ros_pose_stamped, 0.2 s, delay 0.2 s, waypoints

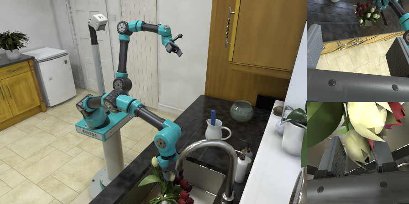R 806 -509 966, 18 -8 -98, 62 79 5, 41. L 478 277 1326, 68 -67 -29, -48 -71 51, 94. Camera 1121 -1214 1748, -44 78 -46, 88 48 -3
right_pose: {position: {x: 0.8057, y: -0.5093, z: 0.9659}, orientation: {x: 0.327, y: 0.939, z: -0.007, w: 0.101}}
right_gripper: {position: 0.0409}
left_pose: {position: {x: 0.4778, y: 0.2773, z: 1.3257}, orientation: {x: 0.799, y: -0.087, z: 0.465, w: 0.371}}
left_gripper: {position: 0.0940}

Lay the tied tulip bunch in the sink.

right_pose: {position: {x: 0.8093, y: -0.5082, z: 0.9501}, orientation: {x: 0.315, y: 0.944, z: 0.001, w: 0.101}}
right_gripper: {position: 0.0312}
left_pose: {position: {x: 0.4777, y: 0.2773, z: 1.3257}, orientation: {x: 0.799, y: -0.087, z: 0.465, w: 0.371}}
